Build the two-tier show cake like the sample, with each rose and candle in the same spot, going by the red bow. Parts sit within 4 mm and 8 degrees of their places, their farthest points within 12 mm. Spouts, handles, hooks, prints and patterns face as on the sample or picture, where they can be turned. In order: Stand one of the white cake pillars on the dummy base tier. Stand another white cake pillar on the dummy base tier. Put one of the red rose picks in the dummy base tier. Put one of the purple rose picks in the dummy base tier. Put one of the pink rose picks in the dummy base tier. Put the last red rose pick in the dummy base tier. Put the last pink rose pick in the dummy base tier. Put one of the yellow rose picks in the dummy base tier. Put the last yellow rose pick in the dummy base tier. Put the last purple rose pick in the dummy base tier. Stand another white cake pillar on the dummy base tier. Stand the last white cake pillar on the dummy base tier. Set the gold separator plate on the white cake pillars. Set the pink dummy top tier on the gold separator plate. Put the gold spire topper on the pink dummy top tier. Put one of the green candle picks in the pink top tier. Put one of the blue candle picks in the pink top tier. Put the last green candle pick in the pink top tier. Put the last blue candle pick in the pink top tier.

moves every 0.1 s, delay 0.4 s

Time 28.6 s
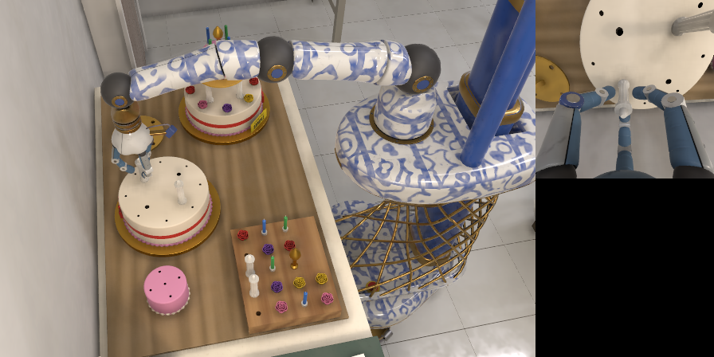C552 R423767461500600500463500407029t500476646i519511646m481511646e502696480

R525469487498480498500
R539484479498473496500
R544496477499470496500
R541503478499470496500e520468494
R539507479499470496500e516478494
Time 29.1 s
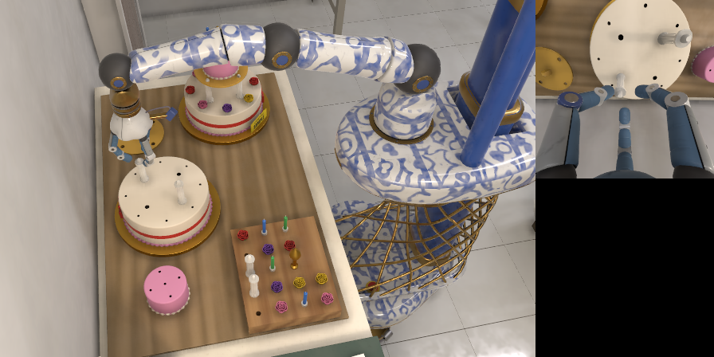C552 R426752459500600498475498403036t500474646i523513646m478513646e505688480

R538509480499470496500e513483496
R538509480499469495500
R537509479500470495500
R537509479501470496500
R539510479501470496500
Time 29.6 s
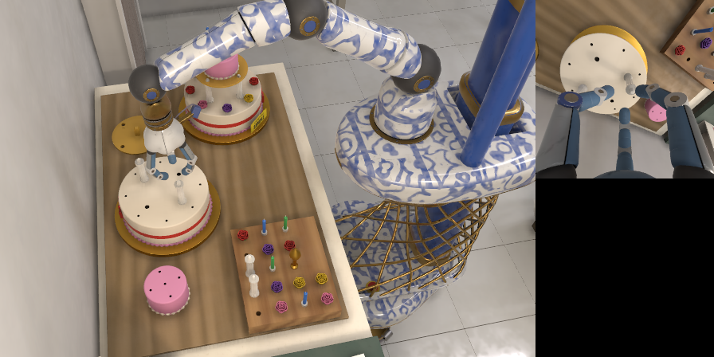C552 R449752448508600498530496405036t500474646i523513647m477513646e516667478

R541511478501470496500
R540513478502472496500
R535513480502477497500
R528514485501483498500
R518513491500490499500
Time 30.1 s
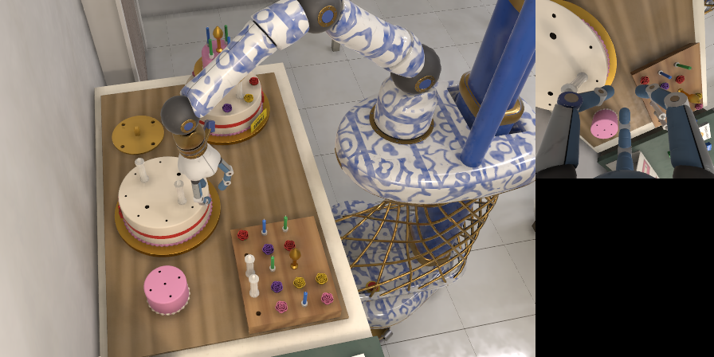C552 R468757438514599505573493432036t500474646i523513647m477513646e522661475

R511511495500496499500
R505509497
R501506499
R499503500500500500500
hold
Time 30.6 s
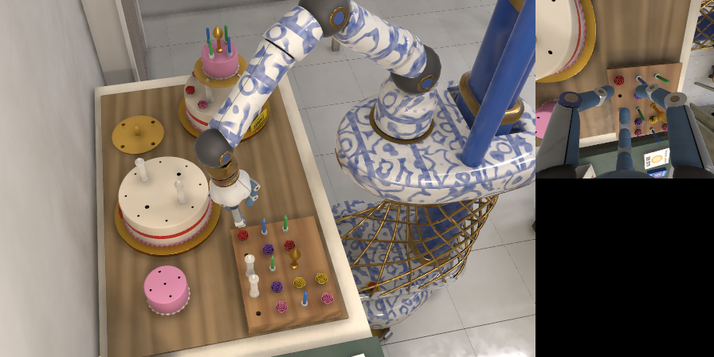C552 R485765430515598513593490464036t500474646i523513647m477513646e525659470

hold
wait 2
R499507501
R499516501
R499527500
R500534500
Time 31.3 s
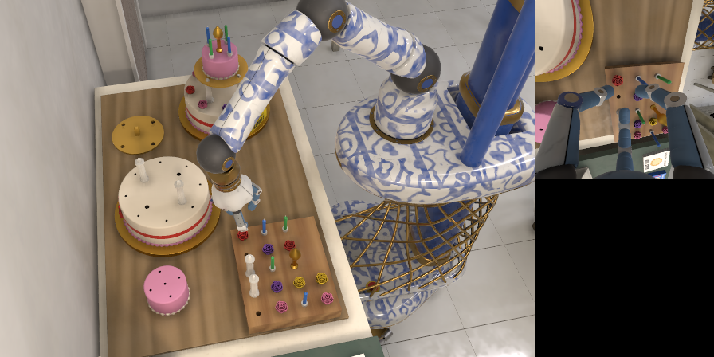C552 R486767429516598513593490465036t500474646i523513647m477513646e524660469

R500536500
R500533500
R500525500
R500515500
R500507500
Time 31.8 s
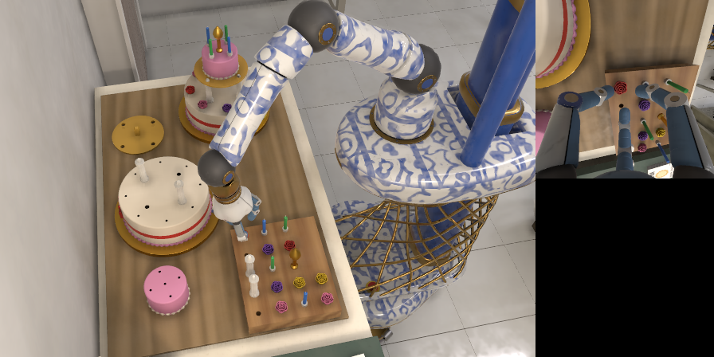C552 R486780429516598514593490465036t500474646i523513647m477513646e521666468

hold
Rt500500501
hold
Rt500501501i497498500m502499501
Rt500505500i495497500m504498500
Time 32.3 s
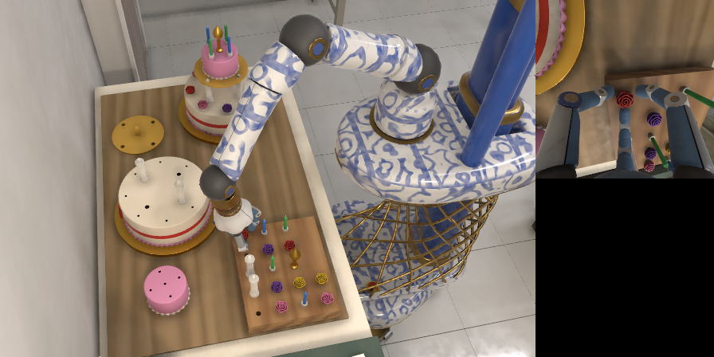C552 R485789429516598513593490465036t500474646i523513647m478513646e517672465

Rt500505500i495497500m504497500
Rt500506500i495497500m505497500
Rt500505500i495497500m504497500
Rt500503500i499500500m501500500
Rt500505498i493496497m506496497
Rt500509495i487492492m513493493
Rt500513493i482490489m517490490
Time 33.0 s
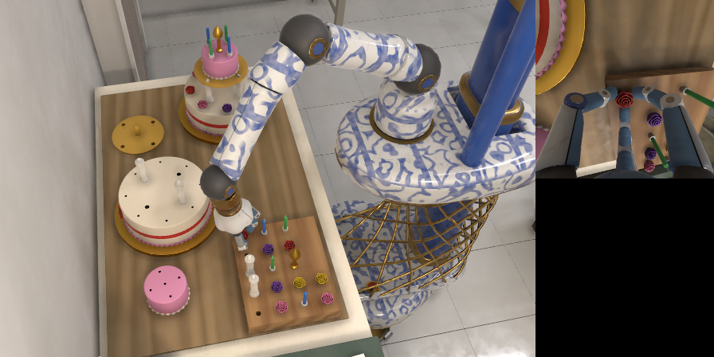C552 R485789429515598513593490465025t500480647i518510647m481511647e517672465

Ri483491490
hold
Rm516491492
hold
R500498500
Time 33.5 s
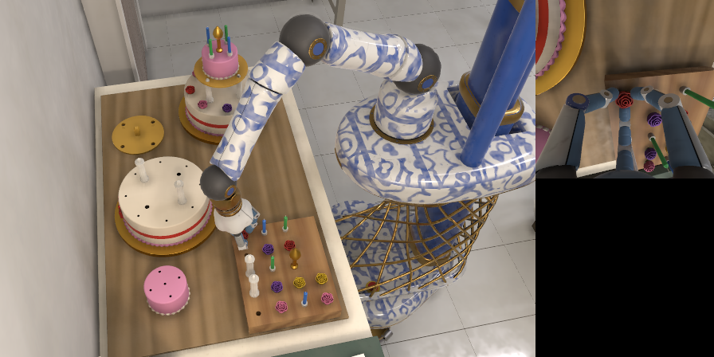C552 R485789429515598513593490465022t500482646i516509646m483510646e517672465

R500490500
R500479500
R500463500
R499452501500502500500
R495450502500510500500
R490454503500519500500
R485461505500526499500
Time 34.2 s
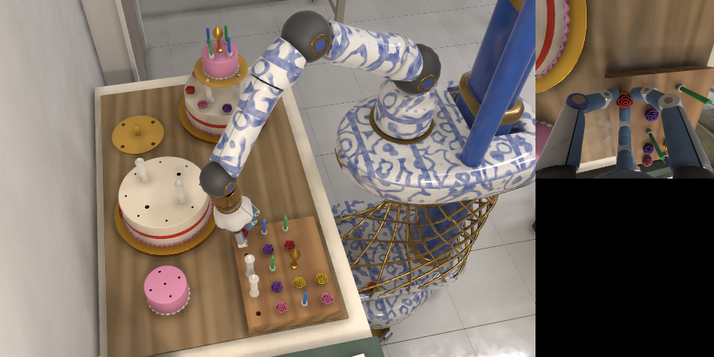C552 R485785429515598513593490465021t500482646i516509646m483510646e518670466

R481469506500529499500
R477477507500531500500
R475483508500531500500
R475488508500531500500
R474492509500531500500
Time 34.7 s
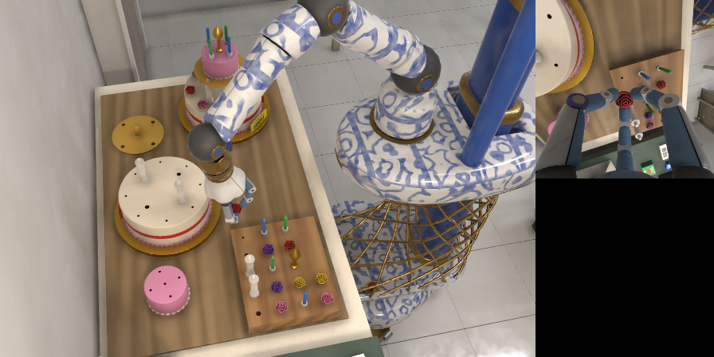C552 R482761430518598509581490443021t500482646i516509646m483510646e525659472

R474495509500531500500
R474496508500531500500
R474498508500531500500
R475499508500531501500
R476500508500531501500
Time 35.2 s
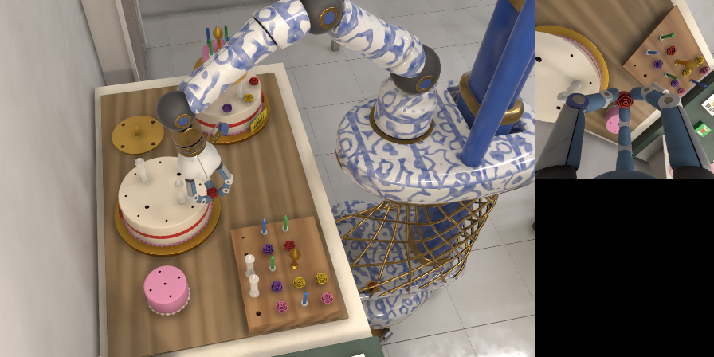C552 R468752434520598498536491407021t500482646i516509646m483510646e522661474

R476499508500531501500i483492491m516491491
R475499508500531500500
R476499508499530500500
R476500508500531501500
R475499508500531501500
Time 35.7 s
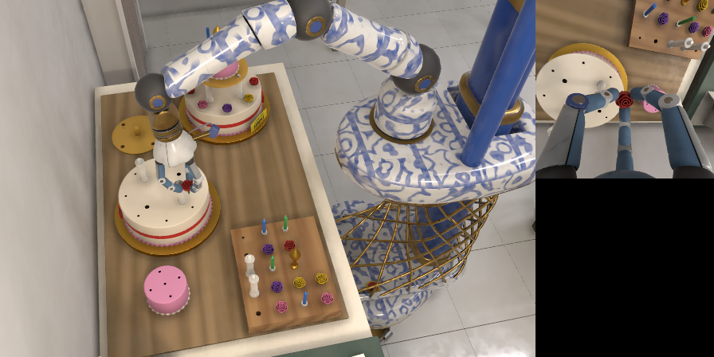C552 R455751437515598488479491403021t500482646i516509646m483510646e518666476

R475499507500531501500
R475500507500531500500
R474501508500531500500
R474503508500531500500
R473505508500531501500
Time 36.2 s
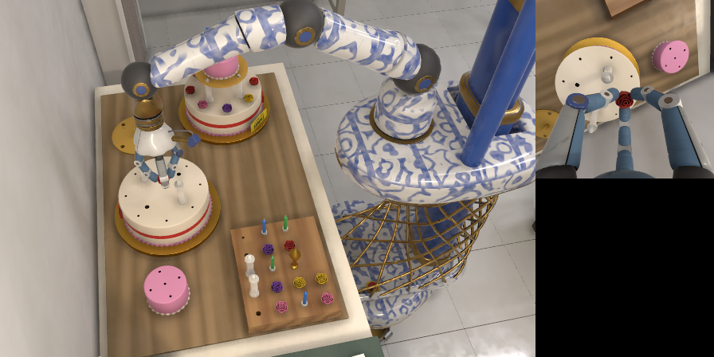C552 R441750441505598482429491430021t500482646i516509646m483510646e514671476

R472508508500531501500
R473514508500531501500
R475519508500531500500
R480523506500528500500
R486526503500523501500
